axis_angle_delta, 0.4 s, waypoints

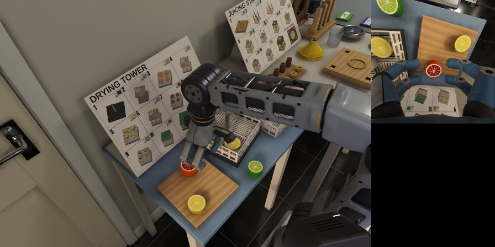R 624 78 909, 0 8 -100, -21 97 8, 46, tips 19 -31 130, 18 31 130, -18 31 130, -18 -31 130. Camera 301 393 1538, 52 -44 -73, -71 -70 -9

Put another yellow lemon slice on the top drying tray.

position: -5.4 9.0 -5.6; rotation: -0.82 -0.04 -0.57 5.3; gripper: 4.6; thumb: 0.0 0.0 0.0; index: 0.0 -0.1 0.0; middle: 0.0 0.0 0.0; ring: 0.0 0.0 0.0
